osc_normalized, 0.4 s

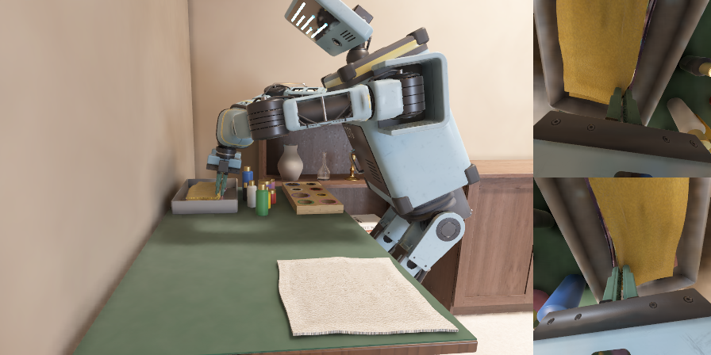R 571 -185 53, 17 1 -99, 98 8 17, 5. L 555 -11 54, 17 2 -98, -98 -9 -17, 6. Base. Camera 390 1104 338, 0 -98 -21, -100 0 0

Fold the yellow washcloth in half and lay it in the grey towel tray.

[-0.016, 0.003, 0.015, 0.007, -0.004, 0.007, 0.72, -0.018, -0.004, 0.019, 0.000, -0.001, 0.013, 0.71, 0.000, 0.000, 0.000]
